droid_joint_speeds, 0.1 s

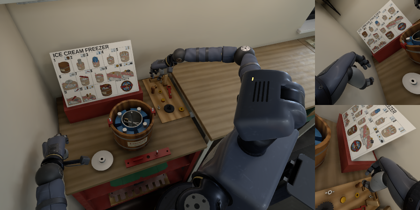R joints 90 59 -103 88 81 -37 15, 636 -312 216, 6 2 -100, 94 34 6, 7, tips 15 31 124, 16 62 125, 6 43 74, -10 40 66, -22 39 59. L joints 80 75 -85 103 92 -30 -7, 590 314 297, 29 -18 -94, -80 49 -34, 32, tips 14 -24 124, 24 -70 125, 6 -71 125, -10 -40 66, -21 -39 60. Torso joints 720. Base. Camera 105 395 1063, 36 -51 -78, -77 -64 6

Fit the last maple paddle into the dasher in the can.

[-0.08, 0.07, -0.01, -0.08, -0.59, -0.08, 0.91, 0.93, 0.000, 0.000, 0.000, 0.000, 0.000, 0.000, 0.000, 0.000, 0.000, 0.000, 0.000, 0.000, 0.000, 0.000, 0.000, 0.00, 0.00, 0.00, 0.00, 0.00, 0.00, 0.00, 0.67, 0.000, 0.000, 0.000, 0.000, 0.000, 0.000, 0.000, 0.000, 0.000, 0.000, 0.000, 0.000, 0.000, 0.000, 0.000, 0.000, 0.000, 0.000, 0.00]
